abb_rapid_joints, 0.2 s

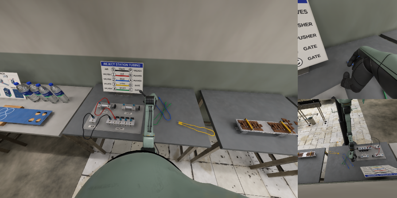R joints 17 18 98 -3 -72 57, 720 -166 85, 45 34 -83, 48 -87 -10, 11, tips 23 35 129, 24 78 130, 8 52 90, -14 48 80. Torso joints 670. Base. Head -15 48. Camera 106 -20 799, 65 -17 -74, -26 -97 0
MoveAbsJ [17.2,18.1,98.1,-3.1,-72.2,56.8], vmax, fine, tool0;
g_MoveTo 11.5;
Set_thumb [22.6,34.5,128.6];
Set_index [23.6,78.2,130.2];
Set_middle [8.2,52.0,89.7];
Set_ring [-13.8,48.1,80.1];
Set_torso [670.2];
Set_base [0.0,0.0,0.0];
Set_head [-14.8,47.9];

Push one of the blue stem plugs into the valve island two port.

MoveAbsJ [17.8,19.8,93.0,-13.5,-71.7,61.9], vmax, fine, tool0;
Set_thumb [22.6,34.1,128.4];
Set_index [23.6,78.1,130.2];
Set_middle [8.2,52.1,89.9];
Set_ring [-13.8,48.1,80.2];
